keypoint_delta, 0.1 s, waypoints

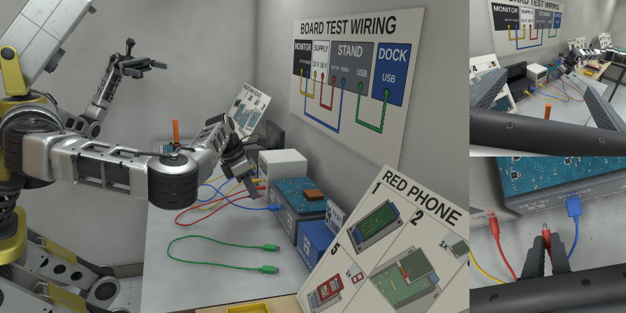R 49 409 842, 42 90 8, 19 -1 -98, 11. L -305 121 1273, 76 7 -65, -65 13 -75, 110. Base. Camera 480, 0 34 94, 100 0 0

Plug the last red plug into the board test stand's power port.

R513516509504500491500500513 L499499500 B500500500
